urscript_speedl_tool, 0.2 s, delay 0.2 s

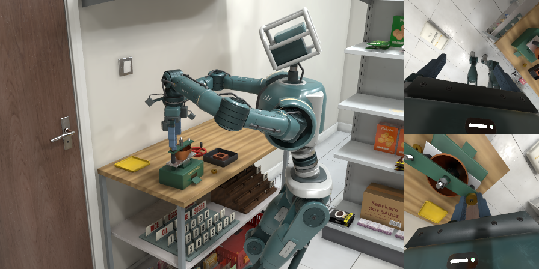R -127 714 1742, 0 100 0, 32 0 -95, 25. L -96 549 1419, 0 100 0, 12 0 99, 110. Base. Camera 904, 0 35 93, 100 0 0

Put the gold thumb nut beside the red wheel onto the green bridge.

speedl(in_tool([0.001, 0.002, 0.000, 0.00, 0.00, 1.97]), a=5) # right
rq_move(254) # right
speedl(in_tool([0.000, 0.000, 0.000, 0.00, 0.00, 0.00]), a=5) # left
rq_move(0) # left
set_base([0.000, 0.000, 0.00])
